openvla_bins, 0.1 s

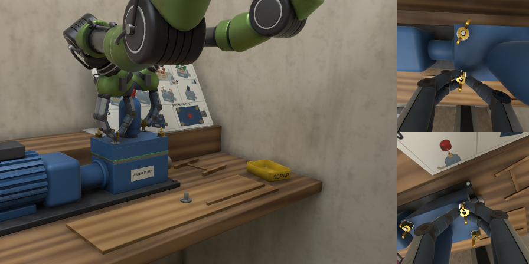R -157 -32 1121, -4 98 20, 88 -7 47, 9, tips 0 -13 146, 12 11 147, -12 14 147. L -200 -2 972, -3 98 20, 76 -11 64, 8, tips 0 13 146, 12 -11 147, -12 -13 147. Base. Camera 375, 3 -98 -21

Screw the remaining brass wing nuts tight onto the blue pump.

128 130 128 129 133 129 0 128 128 128 128 128 128 128 128 128 128 129 128 127 134 129 0 128 128 128 128 128 128 128 128 128 128 128 128
